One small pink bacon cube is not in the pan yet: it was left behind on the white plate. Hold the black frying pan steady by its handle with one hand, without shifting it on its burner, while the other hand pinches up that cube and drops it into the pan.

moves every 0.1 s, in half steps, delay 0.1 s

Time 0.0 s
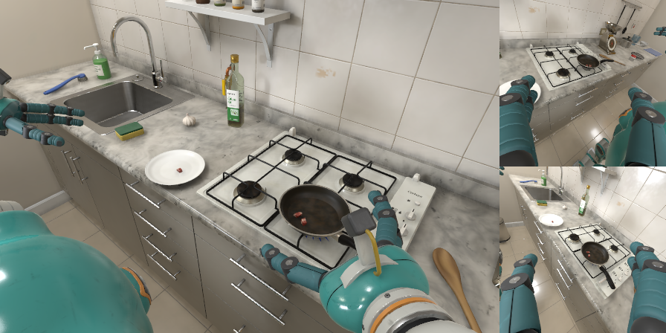C537 R523568314488536592592469524126t500425646i512574647m488574647e543615231 L408575387592535515523482404126t500575645i512426647m488426647e306610384

hold
Le504504509
Le514506527
Le524512540
Le527512543
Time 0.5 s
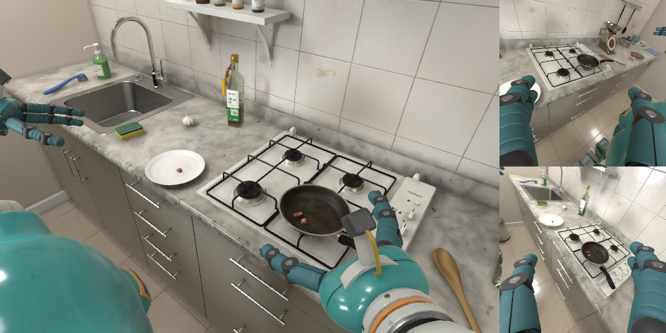C537 R523568314488536592592469524126t500425646i512574647m488574647e543615231 L408575387592535515522482404126t500575645i512426647m488426647e309612389

Le529508542
Le524508536
Le526508535
L499498498e528502536
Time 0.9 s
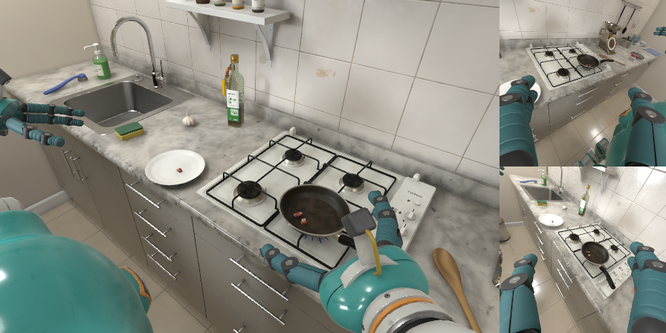C537 R523568314488536592592469524126t500425646i512574647m488574647e543615231 L408575387592535515522482404126t500575645i512426647m488426647e315614397

Le527500532
L500500500
hold
hold
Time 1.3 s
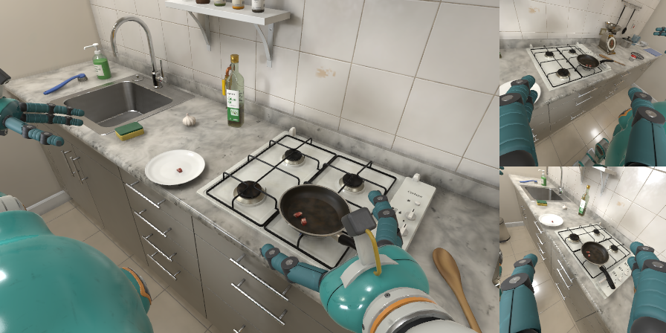C537 R523568314488536592592469524126t500425646i512574647m488574647e543615231 L408575387592535515522482404126t500575645i512426647m488426647e318614401

R507504501498500501500t500505500i500495500m500495500 L502504510502498504500t500495500i500505500m500505500
R519512505496498502500t500512500i500488500m500488500 L506508524502496506500t500488500i500512500m500512500
R538522508494496502500t500511500i500489500m500489500 L512516545504492509500t500488500i500512500m500512500
R554530510491496504500t500510499i500490499m500490499 L518524562506488515500t500490500i500511500m500511500
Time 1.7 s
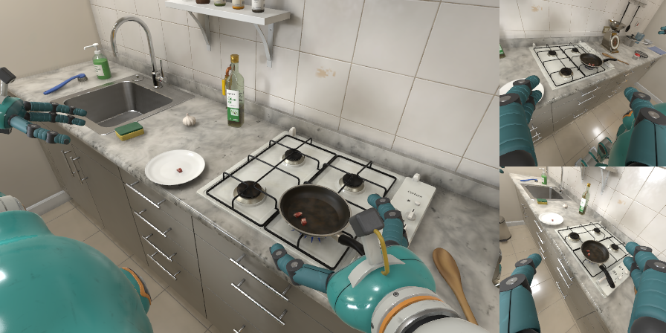C537 R528570314486538591592471526111t500435646i512563647m488563647e543616231 L410577392590539518526484405111t500565646i512437647m488437647e318614401

R566538513487496505500t500507499i500490499m500490499 L524532577508486518500t500493500i500511500m500511500
R574544516487494505500t500506500i500489500m500489500 L529538583510484519500t500495500i500511500m500511500
R577548517487494505500t500506500i500488500m500488500 L534544585510484519500t500495500i500511500m500511500
R575548518487494505500t500506500i500487500m500487500 L537550582510484519500t500494500i500511500m500511500
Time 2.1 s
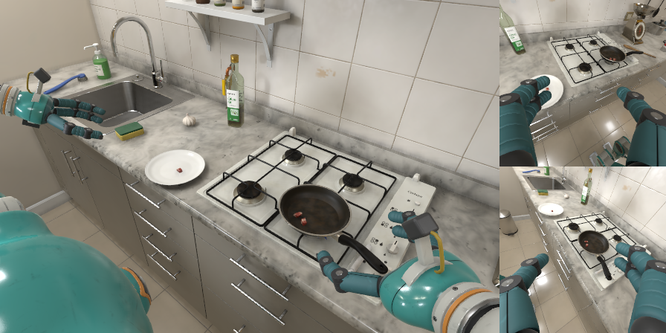C537 R543580318480546587592478533090t500444646i512550647m488550647e543618231 L415585410582549530537495407090t500557646i512450647m488450647e318609401

R571550520485494506500t500507500i500488500m500488500 L541554576510482519500t500492500i500511500m500511500e503456503
R570552522484494504500t500508500i500490500m500490500 L544558573511482521500t500491500i500511500m500511500
R568554523486496504500t500509500i500495500m500495500 L544562568511484521500t500491500i500512500m500512500
R567556524487496505500t500509500i500496500m500496500e508470509 L545566566510484519500t500491500i500510500m500510500
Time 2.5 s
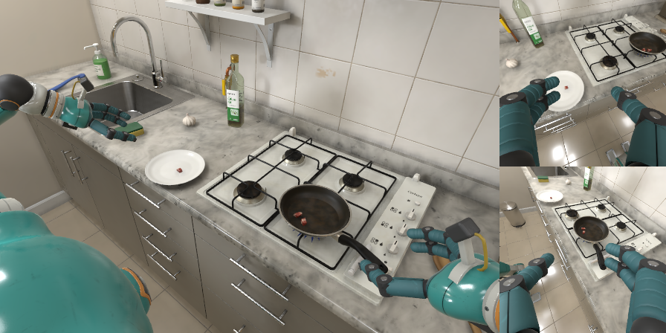C537 R558591322474553580591485540068t500453646i512538647m488538647e544614233 L424597426569559543548508413067t500547646i512463647m488463647e320599403

R562560528487494505500t500509500 L547570560510482519500t500492500i500505500m500505500
R556562530487494505500t500501500i500497500m500497500 L547574554510482519500t500492500i500503500m500503500
R549566534487496505500t500508499i500491499m500491499 L544578548509484520500t500500499
R542568537486496504500t500502500i500499500m500499500 L543582545509484520500t500494499i500507499m500507499
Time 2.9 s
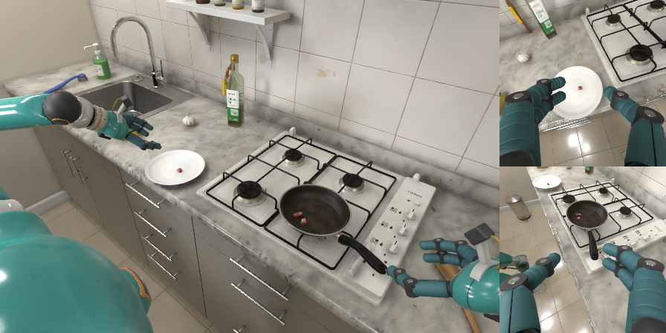C537 R571606329466560572589495545053t500462645i512532646m488532646e547608237 L435615440551565556557524421053t500539646i512469647m488469647e330584409

R529566538486494504500t500510499i500495499m500495499 L539580536510486519500t500496500i500501500m500501500
R516562537489496505500t500501500i500504500m500504500 L533576527509488516500t500495500
R505556533493498503500t500499500 L521566519506492508500t500498500i500499500m500499500
R498544525 L512554512t500497500i500499500m500499500
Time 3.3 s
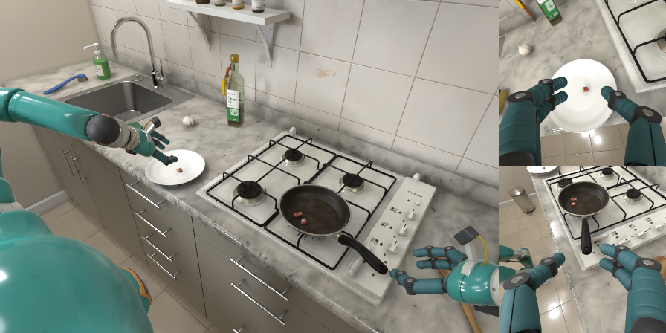C537 R575618336463564567588500548052t500465645i512534646m488534646e550608244 L441630445540567563560533427047t500534646i512470647m488470647e346572414

R494526518 L507536506500500500500
R494514511 L503520503
R498508505 L501508502
hold
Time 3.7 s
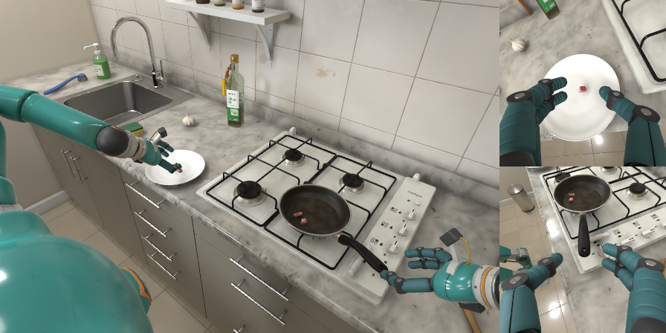C537 R574622339463564567588500548055t500463645i512535646m488535646e551610245 L441635446540567563560533427045t500532646i512470647m488470647e349571415

L500500500
hold
R498500501t500504500i500496500m500496500 Lt500496500i500505500m500505500
R496504506t500505500 L500502504t500490500
R493510514i500496500m500496500 L499508509500502500500t500495500i500505500m500505500
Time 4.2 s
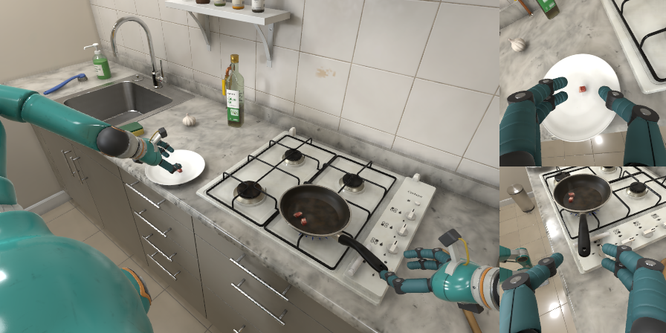C537 R573623340463564567588500548049t500466645i512533646m488533646e551610246 L441635447540567563560533427035t500526646i512474647m488474647e349571415

R487518525t500505500i500496500m500496500 L501516517t500495500i500505500m500505500
R483526536t500501500i500499500m500499500 L502522525499502498500i500502500m500502500
R481530536t500504500i500497500m500497500 L505526526499504498500t500494499i500504499m500504499
R483530536t500501500i500500501m500500501 L505528522t500498500i500501500m500501500
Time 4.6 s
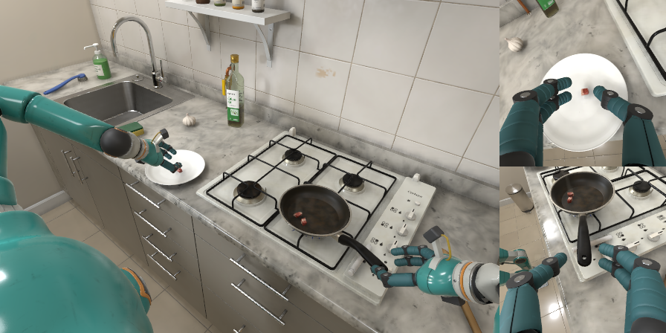C537 R570628346463564567588501548044t500469645i512530646m488530646e552614248 L442639451542567562559533426029t500523645i512477647m488477647e350572416

R486526528t500504500i500497500m500497500 L503530518498502501500t500496499i500504499m500504499
R488522523t500501500i500498500m500498500 L504530516t500499500i500501500m500501500
R491514515t500503499i500497499m500497499 L503528512499502498500t500501500
R493508509t500503500i500496500m500496500 L503526507
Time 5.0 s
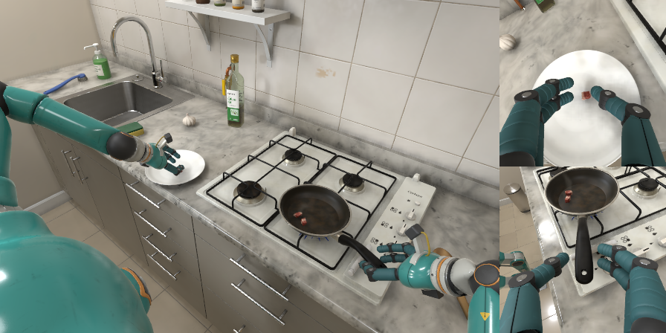C537 R567632351463564567588500548039t500472645i512528646m488528646e552617251 L443646455542567561558532425024t500520645i512479646m488479646e353572417

R497504503t500504500i500496500m500496500 L502522504
Ri500496501m500496501 L502518504
Rt500504500i500496500m500496500 L501514502
Rt500504500i500495500m500495500 L500512500
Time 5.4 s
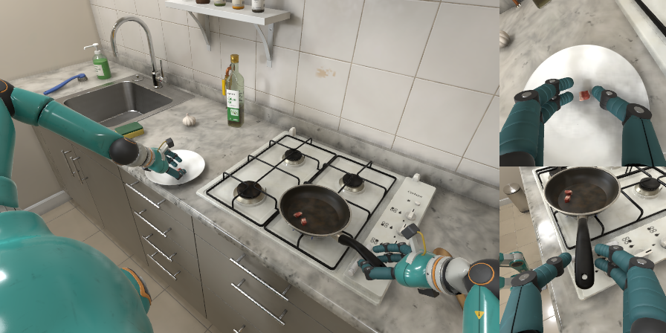C537 R567633352463564567588500548030t500476645i512523647m488523647e552617251 L444649456543567561558532425025t500521645i512479646m488479646e355572418

Rt500504501i500495500m500495500 L498512501t500501501
Rt500504500i500495500m500495500 L498512501
Rt500504500i500495500m500495500 Lt500504502
Rt500505500i500495500m500495500
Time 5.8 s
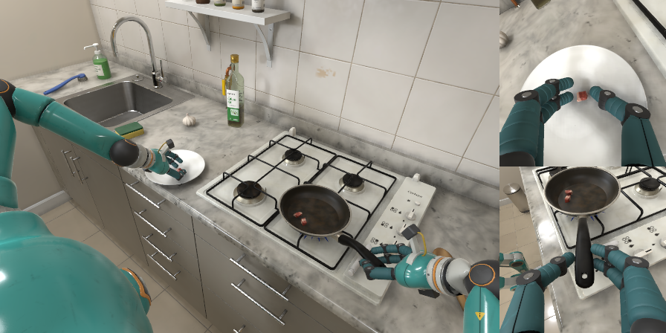C537 R567633351463564567588500548020t500481646i512518647m488518647e552617251 L444650455544566561558531425022t500518644i512479646m488479646e355573418

Rt500499500i500500499m500498500 Lt500506502
Rt500503499i500497499m500498499 Lt500507502
Rt500507497i500495498m500496498 Lt500507503
Rt500510496i500493498m500494497 Lt500508503
Rm500494498 Lt500509503
Ri500493498
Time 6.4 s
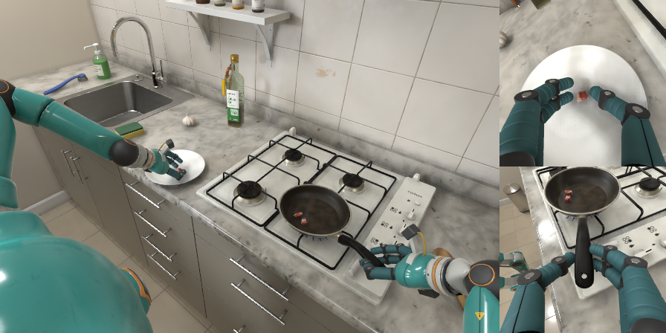C537 R567633351463564567588500548018t500482645i512517646m488516646e552617251 L444650455544566561558531425023t500519645i512479646m488479646e355573418

Lt500510503
R502500504
Lt500511503
hold
Lt500511503
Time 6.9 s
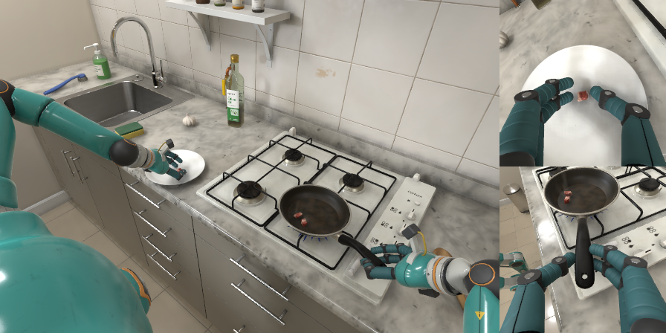C537 R567633352463564567588500548018t500482645i512517646m488516646e552617251 L444649455544566561558531425024t500520645i512479646m488479646e355573418

Lt500512503
Lt500499502i500507501m500507501
L498514501t500497501i500510500m500510500
Lt500496501i500505500m500505500
Lt500496501i500506500m500506500
L493512505t500497501i500505500m500505500
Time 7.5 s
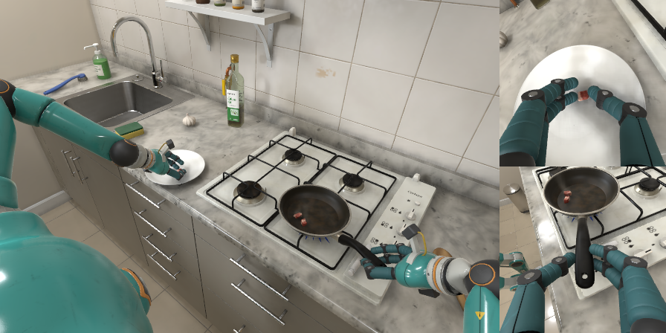C537 R567633352463564567588500548018t500482645i512517646m488516646e552617251 L444650455544566561558531424011t500514645i512486647m488486647e355573418

Lt500502501i500505500m500501500
Li500506500m500500499
Li500506500
Lt500499500i500501499m500505499
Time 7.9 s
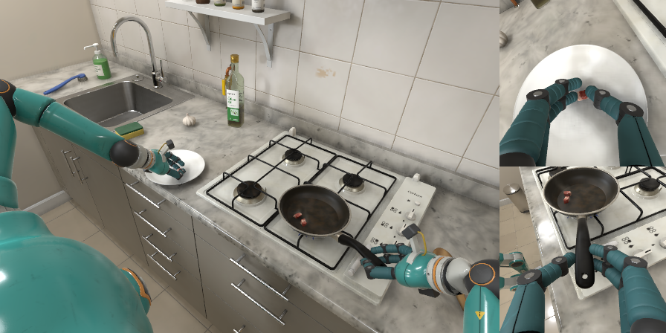C537 R567633352463564567588500548017t500482645i512517646m488516646e552617251 L444650455544566561558531425006t500513645i512492647m488486647e355573418

Lt500498500i500500499m500506499
L494508502i500499499
L494504502
L496500502
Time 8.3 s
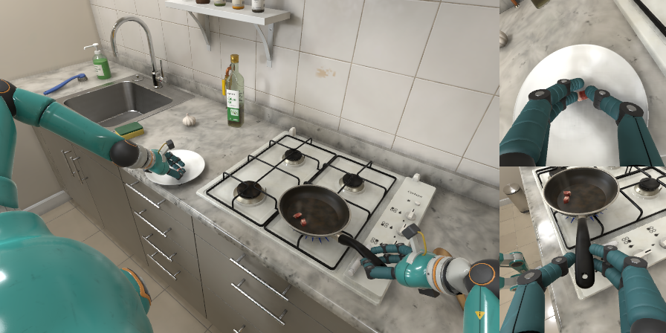C537 R567633352463564567588500548017t500482645i512517646m488516646e552617251 L444650455544566561558532425005t500512645i512494646m488487647e355573418

L496494502
L498484501
L500474500
L502468499
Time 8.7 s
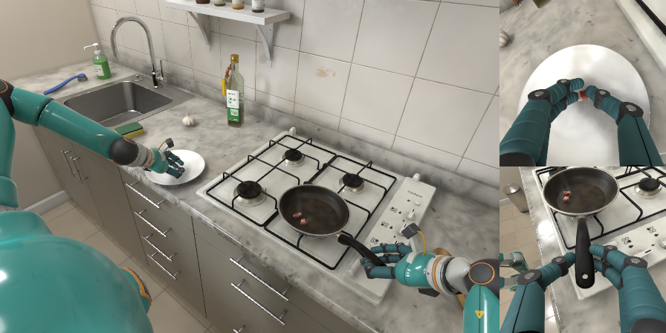C537 R567633352463564567588500548017t500482645i512517646m488516646e552617251 L443647455543567561558532425005t500513645i512494646m488487647e354572417

L501464502
L501464502e485504495
L500466500
L498476501
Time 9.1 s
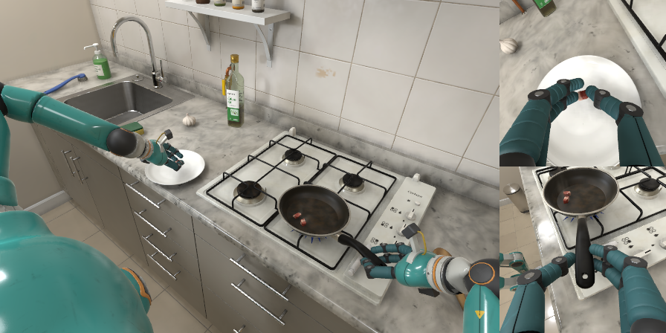C537 R567632352463564567588500548017t500482645i512517646m488516646e552617251 L443640455543567561558532425005t500513645i512494646m488487647e350572416

L500488500
hold
hold
hold
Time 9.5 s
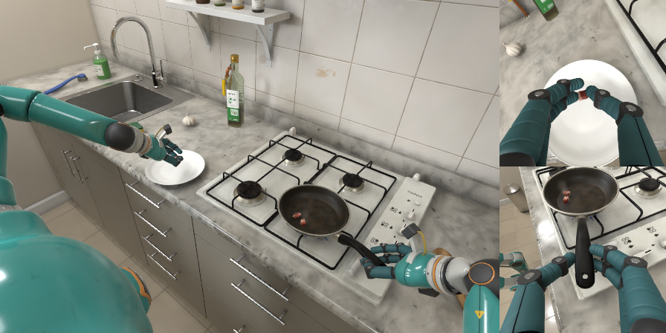C537 R567633352463564567588500548017t500482645i512517646m488516646e552617251 L443638455543567561558532425005t500513645i512494646m488487647e349572416

Lt500497499m500503499
L498500501e508484494
L499500503501498502500e512474493
Le514472492
L498500501e513472490
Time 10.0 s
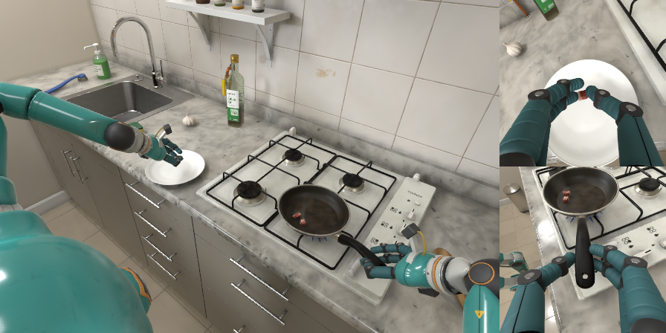C537 R567633352463564567588500548017t500482645i512517646m488516646e552617251 L443638456542567561558532425005t500512645i512494646m488487648e352568414

L498498501e514468487
Le518466486
Le522464484
L498498501e519466483
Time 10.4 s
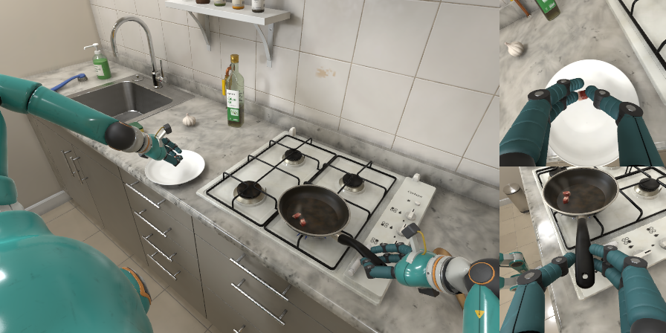C537 R567633352463564567588500548017t500482645i512517646m488516646e552617251 L444638455542567561558532425005t500512645i512494646m488487648e355561411

L496494500500506500500e499482487
L492490497500512500500e473502492
L488482492502522499500e443520489
L486476487502532499500
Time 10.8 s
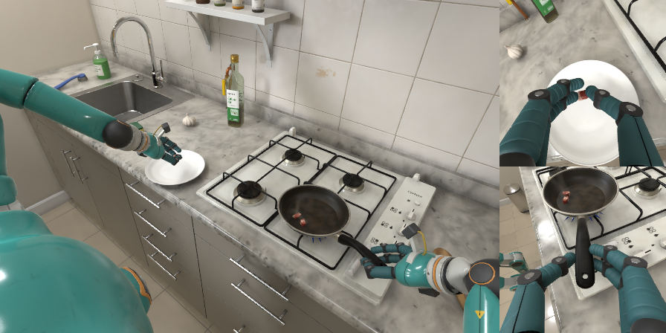C537 R567633352463564567588500548017t500482645i512517646m488516646e552617251 L442636455546567558553532421005t500512645i512494646m488487648e350560409

L489472483500536500500
L494472481500536500500e455504476
L498474481502536499500e481474467
L501476482502534499500e502456464
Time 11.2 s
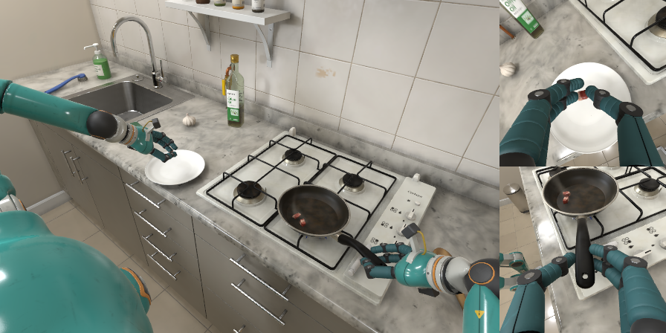C537 R567632352463564567588500548017t500482645i512517646m488516646e552617251 L442631450561566544530532410005t500512645i512493646m488487648e340561403

L505478485503530501500e506468473
L508478488503528501500
L512484486502532499500
L517484484500536500500
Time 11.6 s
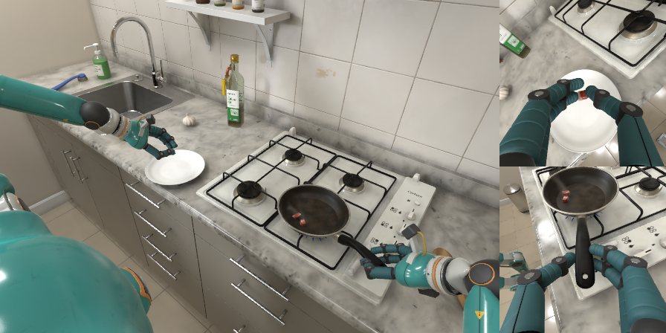C537 R567633352463564567588500548017t500482645i512517646m488516646e552617251 L443626446570565530509533406005t500512645i512493646m488487648e337563402

L522488480500538500500
L524488481502538499500
L531488476500532500500
L540488472500520500500
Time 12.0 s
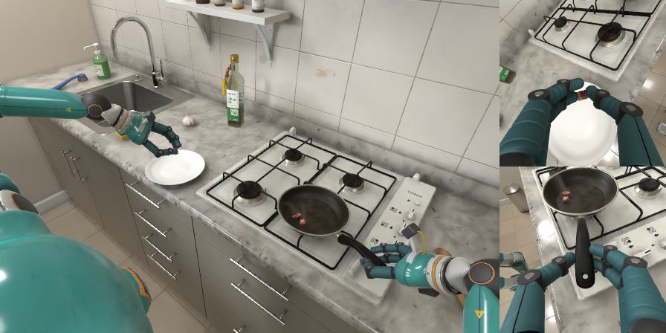C537 R567633352463564567588500548017t500482645i512517646m488516646e552617251 L448623442576564510483534408005t500512645i512493646m488487648e334578410

L554488468500508500500
L571486461e553588564
L585486455500498500500
L593488452500496500500
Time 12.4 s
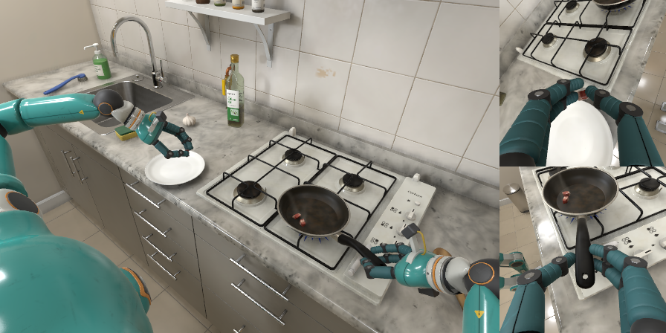C537 R567632352463564567588500548017t500482645i512517646m488516646e552617251 L461619433576564505477534409005t500512645i512493646m488487648e345596424

L597494452500494500500
L600496453500494500500
L599500456500496500500
Rt500507498m500493498 L599504456500496500500
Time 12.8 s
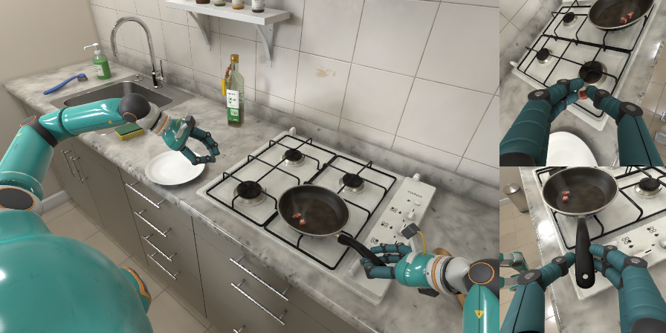C537 R567633352463564567588500548017t500482645i512517646m488516646e552617251 L482618423575565508480534408005t500512645i512493646m488487648e371606433

L599506458500496500500
L599508458500496500500
L598512459500496500500
L598516459500496500500
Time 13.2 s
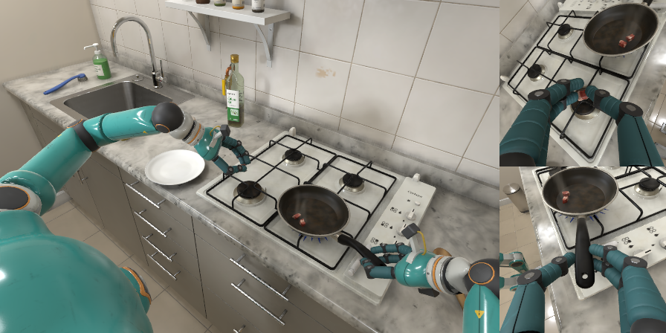C537 R567633352463564567588500548017t500482645i512517646m488516647e552617251 L503620413575566510482534408005t500512645i512493646m488487648e397609434

L596520459500496500500
L595524458500496500500
L589528460e589502469
L583532465500498500500e575492468
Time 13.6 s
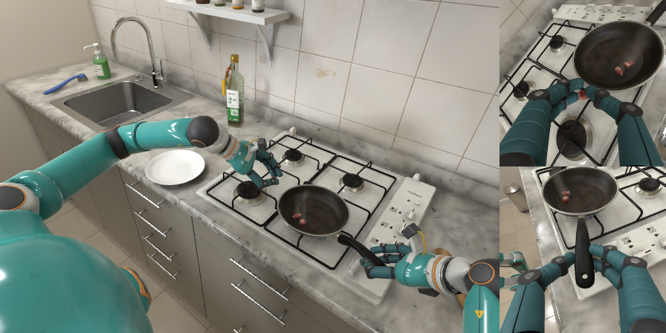C537 R567633352463564567588500548017t500482645i512517646m488516647e552617251 L526625403574567512485533407005t500512645i512493646m488487648e418610427

L572534470500496500500e563496469
L560530472e554506468
L543534478
L532526484502500499500
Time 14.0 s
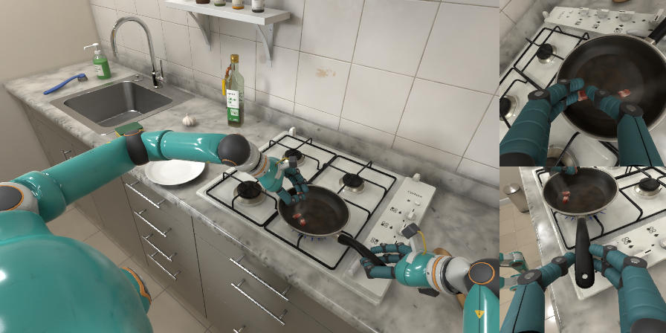C537 R567633352463564567588500548017t500482645i512517646m488516647e552617251 L539632397573567513486533407005t500512645i512493646m488487648e430611421

L519522490
L512512493m500503499
L506506498t500499500m500501500
Lt500501500m500499500
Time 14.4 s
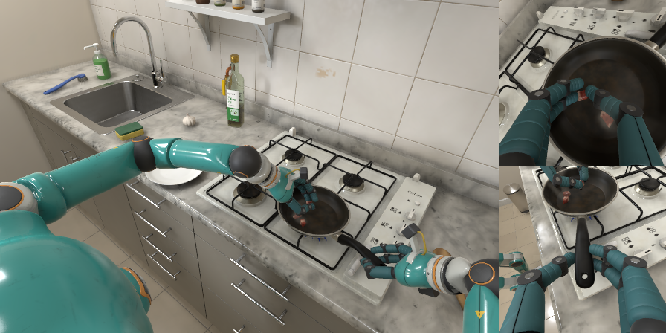C537 R567633352463564567588500548017t500482645i512517646m488516647e552617251 L543635395573567513486534407005t500512645i512493646m488487648e433612419

L500502500t500502500i500498500m500498500
Lt500503500i500496500m500497500
Lt500504500i500495500m500496500
Lt500509500i500487500m500492499
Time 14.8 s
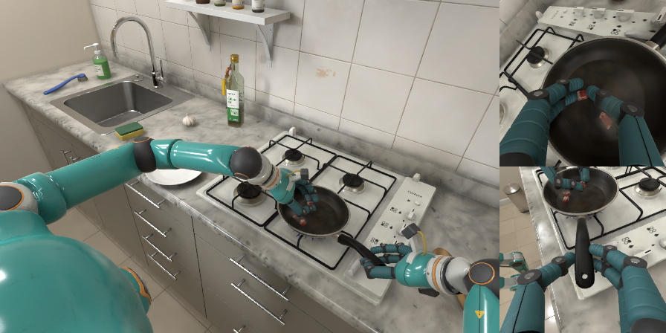C537 R567633352463564567588500548017t500482645i512517646m488516647e552617251 L543636395573567513486534407010t500515645i512491646m488484648e433612419

Lt500509500i500486501m500491499
Lt500507500m500494499
hold
hold
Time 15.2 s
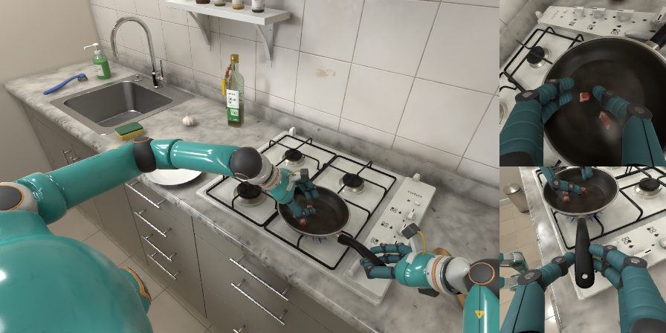C537 R567633352463564567588500548017t500482645i512517646m488516647e552617251 L543636395573567513486534407030t500524645i512478646m488476647e433612419

hold
Li500499500
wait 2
Rt500505499i500496499m500496499 L497490499t500506500i500494500m500494500
Rt500501500i500499500m500499500 L492478497t500514500i500486500m500486500
Rt500499500i500501500m500501500 L483460496t500515500i500484500m500485500
